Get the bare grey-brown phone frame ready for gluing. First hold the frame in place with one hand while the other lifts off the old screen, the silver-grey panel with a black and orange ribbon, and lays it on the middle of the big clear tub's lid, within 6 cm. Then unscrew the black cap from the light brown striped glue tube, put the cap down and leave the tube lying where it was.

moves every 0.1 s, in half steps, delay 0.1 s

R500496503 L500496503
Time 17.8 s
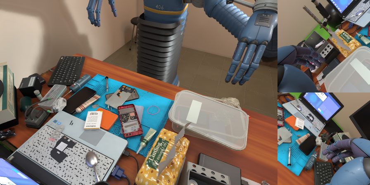C543 R465561439500600500452500412116t515473639i523611642m506611642r489611637e378532533 L574566349500600500548500588116t515527639i523389642m506389642r489388637e663590424

hold
Rr500488501
Rr499450491
Ri501500500r500427464
Rr502437437
Rr502469444
hold
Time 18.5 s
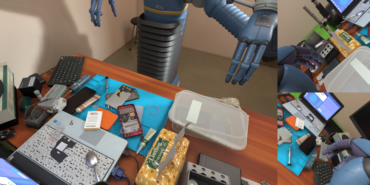C543 R465561439500600500452500412116t515473639i524611642m506611642r490538603e378532533 L574566349500600500548500588116t515527639i523389642m506389642r489388637e663590424

Rr501500491
Rr500500497
hold
Rr500500499 Lr500512501
Lr499550491
Li501500500r500573464
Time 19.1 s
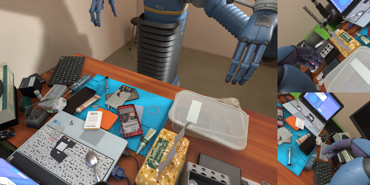C543 R465561439500600500452500412116t515473639i524611642m506611642r491531570e378532533 L574566349500600500548500588116t515527639i523389642m506389642r489391638e663590424

Lr502563437
Lr502531444
hold
Lr501500491
Lr500500497
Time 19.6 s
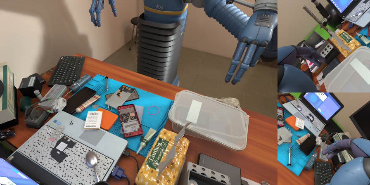C543 R465561439500600500452500412116t515473639i524611642m506611642r491531570e378532533 L574566349500600500548500588116t515527639i524389642m506389642r491469572e663590424

R499500501500498500500t500503501i500496500m500496500 L493498507497504497500t500497501i500504500m500504500
R500502497499496501500t500507502i500493500m500493500 L485502514496510493500t500493502i500507500m500507500r500500499
R500506494499494501500t500510502i500490500m500490500 L475506520493518487500t500490502i500510500m500510500
R502508490500492503500t500511502i500490500m500489500 L468510524491526484500t500489502i500511500m500511500
R502510487498490504500t500510504i500489500m500489500 L464514528488530481500t500490503i500511500m500511500
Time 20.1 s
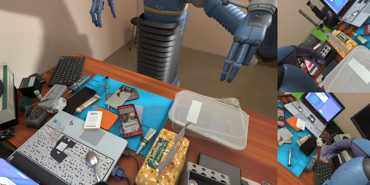C543 R465562438499600500454500411110t515478640i524604642m506604642r491531570e378533532 L572567351505600497554499584111t515522640i524396642m506396642r491469570e663590423

R502512485498488504500t500510502i500489500m500489500 L462516530489530480500t500490502i500511500m500511500
R502514482498486504500t500511500i500489500m500489500 L462514530489530480500t500488501i500511500m500511500
R502516482498486504500t500511498i500490500m500489500 L462514530489532480500t500489499i500511500m500511500
R502518482498486504500t500502502i499500500m501500500 L463514531489532480500i500511500m500511500
R504518480498484504500t500514505i499494500m500494499r500501497 L463514531488530481500i500511500m500511500
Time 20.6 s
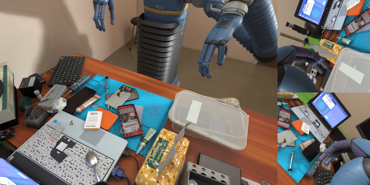C543 R466566433495600499465497406075t515496643i524586642m506587642r491531570e379535530 L563572357521596484576495565074t515503643i524414642m506414642r491469570e660590421

R504516480498484504500t500494498i500497500m500498500r500500501 L462516530488530481500i500511500m500511500
R504516480497484503500t500498496r500500501 L462516530489530480500t500495498i500511500m500511500
R504516480498486504500t500497496 L463514531489532480500t500495500i500511500m500511500
R504518480498486504500t500501501i500497500m500497500 L465514533488532481500t500493501i500511500m500511500
R504516480498484504500t500518504i499489498m500489497r500500497e505512490 L468516530489532483500t500491501i500505500m500505500
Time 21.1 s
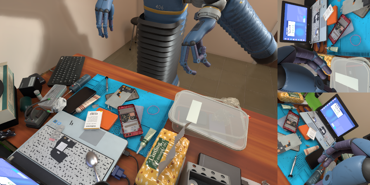C543 R466572427492600497479496402073t515495642i524582642m506583642r491531571e380539528 L553577364531589466589485542053t515499643i524431642m506431642r491469570e656590420

R502516482498484504500t500500499i500501500m500501500r501500500e503508494 L466518528489532483500t500489501i500504500m500505500
R502514482497486506500m500504501r500500501 L466516528489532483500t500488501
R504516480496486504500t500491497i501507501m500506502r500500502 L468516530491532484500t500488501
R504520480498484504500t500500499m500502500 L469520529492532483500t500495501i499503499m500503499
R504518480498484504500t500502500 L471518527491534484500t500483501i498509497m500508497r500499497
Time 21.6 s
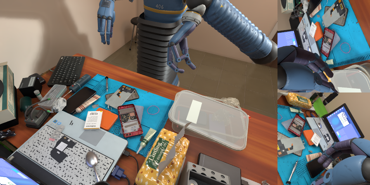C543 R467577420488599494493493401069t515498642i524582642m506583642r491531571e381541526 L545582370532579448595472517029t515483645i524439642m506439642r491469570e653590419

R502516482498486504500 L471516527492534486500t500499499i499500500m500499500r500500501
R502516482498486504500 L473516527492534486500t500498499i501500500m500499500r500500501
R504516480498484504500 L473516527492534486500t500505499i501495502m500495502
R504516480498484504500 L475516526492534486500
R504516480498484504500 L475516523492536486500
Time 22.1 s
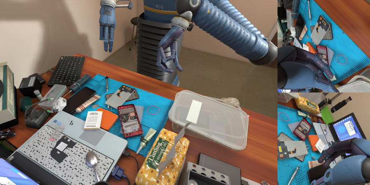C543 R468582414484598492507493401066t515501643i524582642m506583642r491532571e382544524 L537587376524570433591459490021t515477644i524441642m506441641r491468571e652591418

R502518482498484504500 L475516523491536487500
R502518482498486504500 L476516525492536488500
R502516482497486506500 L476516525493534487500
R504514480497484506500 L477516522493534487500
R504516480498484504500 L477516522493536487500
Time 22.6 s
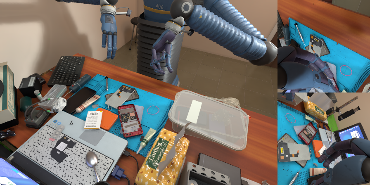C543 R469588408481597488523492403066t515501643i524582642m506583642r491532571e383548521 L529592381507562422575445463023t515478644i523440642m506439642r491468571e651592418

R504518480498486504500e505508490 L479516522495536488500
R502518482498486504500 L479516522495536488500
R502516479498484504500 L479516519495536488500
R502516479498484504500 L479514519495536488500
R502520479498486504500 L479516519495536488500
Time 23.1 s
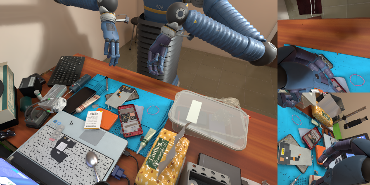C543 R470593402479597484536493407066t515501643i524582642m506583642r491532571e385549519 L523597386488558419555436446023t515478644i523440642m506439642r491468571e651592418

R502522476498486504500 L479514519495536488500
R504522475498484504500 L480514516495536488500
R504524472498484504500 L481516518496536487500
R503524470497486503500 L481516518496536487500
R501526469497488503500 L480514516496538490500
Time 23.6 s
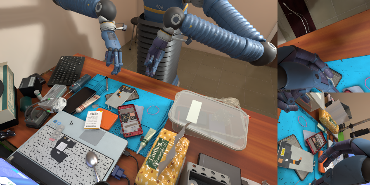C543 R471600394478595480549494413066t515501643i524582642m506583642r491532571e387553515 L516602390468557424527429435023t515478644i523440642m506439642r491468571e650592418

R503526470498488504500e516514477 L478514518496538490500
R504526469498490504500e518512475 L480514516495536488500
R501526469499492501500e518516478 L480516516496536487500
R501526469 L478512515495536488500
R501526469499498501500 L478514518496536490500
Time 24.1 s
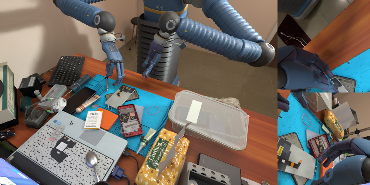C543 R471608385477595477557494418066t515501643i524582642m506583642r491532571e391556510 L510607395450559436496425434023t515478644i523440642m506439642r491468571e647592416

R501528469 L480516516498536489500
R501526472 L478514515496536487500
R502522473 L478514515495536488500
R500518476 L477514516495536488500
R501514480 L480512513495534488500
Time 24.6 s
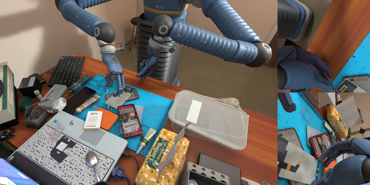C543 R472616376477594477558495419066t515501643i524582642m506583642r491532571e397561504 L503613400436563456465425444023t515478644i523440642m506439642r491468571e640591414

R501512486 L481510512496530490500
R500508492 L485508511497522494500
R499504496 L491502508499514496500
hold
hold
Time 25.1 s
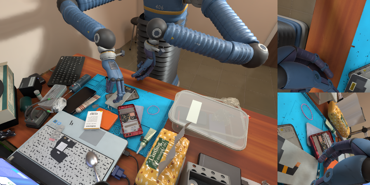C543 R472620372477594477558494419066t515501643i524582642m506583642r491532571e398563502 L499616402432566468449427456023t515478644i523440642m506439642r491468571e637591412

hold
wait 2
R498494504 L497494503
R498492504
hold
hold
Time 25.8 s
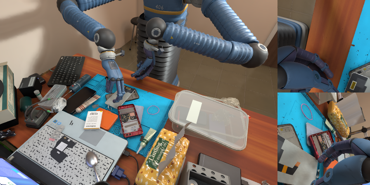C543 R472619372477594477558494419066t515501643i524582642m506583642r491532571e398563503 L498616402432566468449427455023t515478644i523440642m506439642r491468571e636591412

hold
R501498501 L500496503
R503502503
R504506502503502500500
R503508500e512500486
R503506500501502501500
R501504501
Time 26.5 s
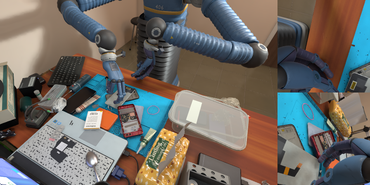C543 R473621372476595478558496418066t515501643i524582642m506583642r491532571e399563502 L499616402432566468449427455023t515478644i523440642m506439642r491468571e636591412

R501504501
R499504501
R499504501
R500504503
R500504503
